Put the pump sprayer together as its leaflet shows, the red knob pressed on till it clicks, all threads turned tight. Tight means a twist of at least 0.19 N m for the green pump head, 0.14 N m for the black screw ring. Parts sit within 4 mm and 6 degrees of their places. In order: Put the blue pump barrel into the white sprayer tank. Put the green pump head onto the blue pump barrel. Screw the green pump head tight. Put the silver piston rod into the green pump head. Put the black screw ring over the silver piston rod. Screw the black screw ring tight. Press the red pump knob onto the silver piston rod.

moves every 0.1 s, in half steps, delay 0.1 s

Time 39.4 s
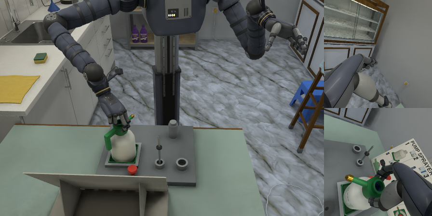C536 R453675467500600500561500421047t515515624i524578625m506576625r490542556l478542551e386601541 L603605483483552416405512527096t515512623i521394624m504394625r487393622l472396602e609648573

R500502502500564500500t502525495i499486498m500488497r500501499
R500502502500572500500
R500502500500586500500
R500502500500596500500
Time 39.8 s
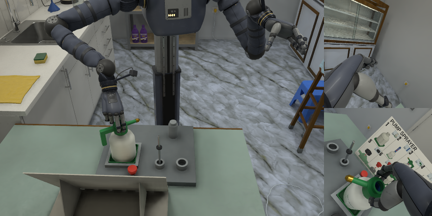C536 R453675467500600500511500401046t515515624i525578625m506576625r490543556l478542551e388606539 L603605483483552416405512527096t515512623i521394624m504394625r487393622l472396602e609648573

R502502500500602500500t502524495
R502502500500604502500
R502502500502604502500
R502502500502584502500t502514498i499493499m500494498
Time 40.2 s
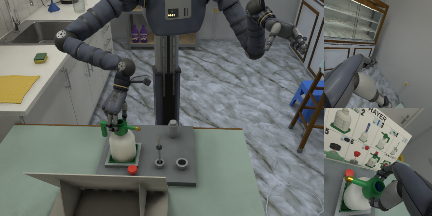C536 R453675467500600499433500426046t514515624i525577625m505576625r490543556l478542551e400620531 L603605483483552416405512527096t515512623i521394624m504394625r487393622l472396602e609648573

R502502500500542502500t500502500i500499500m500499500
Rt501499500i500502500m500502500
R500502500502502500500t501498500i500503500m500503500
Rt501497500i500504500m500504500
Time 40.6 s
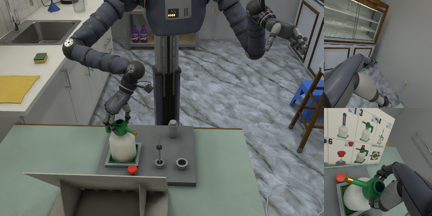C536 R453675467500600500425500434052t514512624i525580625m505578625r490543556l478542551e405623528 L603605483483552416405512527096t515512623i521394624m504394625r487393622l472396602e609648573

Rt501494500i500507500m500507500r500499502l500499501
Rt501493500i499507500m500508500r500499504l500498504
Rt501496500m501507500r500498507l501497504
Rl501499505
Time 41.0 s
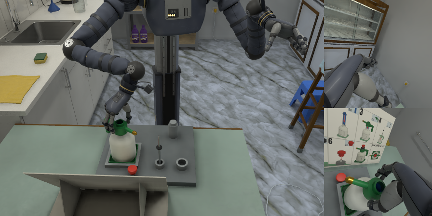C536 R454675467500600500425500434066t515506624i524587625m506587625r490541561l478539555e405623528 L603605483483552416405512527096t515512623i521394624m504394625r487393622l472396602e609648573

R500496502500494500500r500500503
R500482502500458500500r500500502l500500503e464466514
R500466500500418500500r500500502e434436533
R498472502500398500500r500500502l500500502
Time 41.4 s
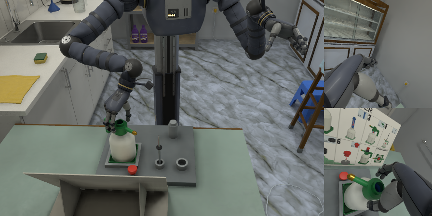C536 R454672467500600500448500414066t515506624i524587625m506588625r490541564l478539558e398616531 L603605483483552416405512527096t515512623i521394624m504394625r487393622l472396602e609648573

R499486504500392500500r500500502
R499496504500396500500
R500500502500402498500
R502500500500412498500e476452520
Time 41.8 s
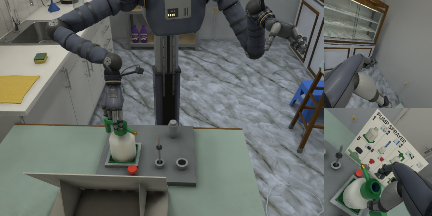C536 R454670468499600500523501403066t515506624i524587625m506588625r490541566l478539559e387604541 L603605483483552416405512527096t515512623i521394624m504394625r487393622l472396602e609648573

R500498498500426498500
R498498498500434498500
R498500500500434498500
R498498498500436498500
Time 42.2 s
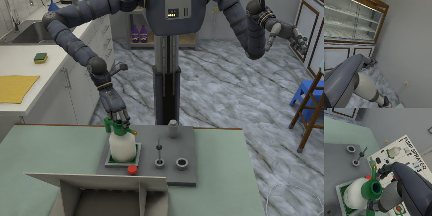C536 R454670468499600500569501427066t515506624i524587625m506588625r490541566l478539559e385599541 L603605483483552416405512527096t515512623i521394624m504394625r487393622l472396602e609648573

R500498498500436500500
R502500500500432500500
R502500500500422500500
R500500500500412500500
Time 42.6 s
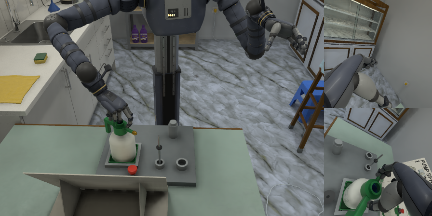C536 R454670468499600500596501471066t515506624i524587625m506588625r490541566l478539559e389603536 L603605483483552416405512527096t515512623i521394624m504394625r487393622l472396602e609648573

R500500500500402500500
R500502500500396500500
R502512500500394500500
R502526500500394502500t500502500i500499500m500498500e581516429
